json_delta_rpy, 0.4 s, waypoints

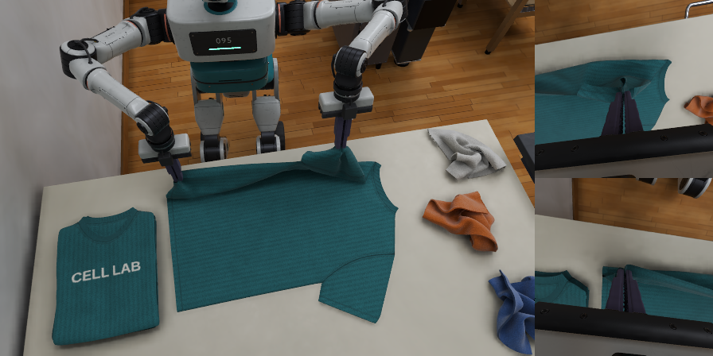R 536 -157 888, 6 0 -100, -10 99 0, 3. L 507 320 974, 23 2 -97, -10 99 0, 5. Base. Camera 1068 97 1871, -46 1 -89, 6 100 -2

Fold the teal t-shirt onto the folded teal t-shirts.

{"right": {"position": {"x": -19.6, "y": -0.6, "z": 0.6}, "rotation": {"roll": 0.2, "pitch": 0.1, "yaw": -0.4}, "grip": 0.01}, "left": {"position": {"x": -20.5, "y": -0.4, "z": 0.1}, "rotation": {"roll": 0.0, "pitch": 0.2, "yaw": -1.0}, "grip": 0.03}, "base": {"forward": 17.7, "left": 0.0, "turn_left": 0.0}}
